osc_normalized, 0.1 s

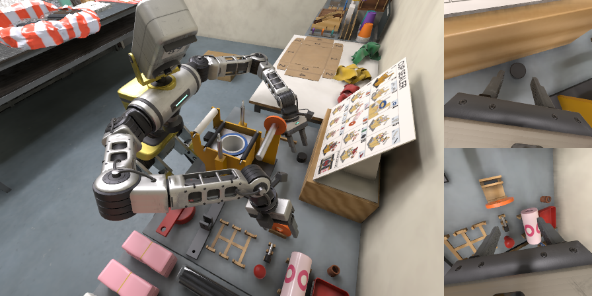R 578 -231 138, 43 0 -90, 90 0 43, 78. L 548 182 61, 51 -29 -81, -50 -87 1, 56. Base. Camera 565 -502 749, -34 58 -74, 89 46 -5

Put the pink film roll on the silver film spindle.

[0.087, -0.083, -0.074, 0.003, -0.016, 0.003, -0.41, 0.000, 0.000, 0.000, 0.000, 0.000, 0.000, -0.01, 0.000, 0.000, 0.000]
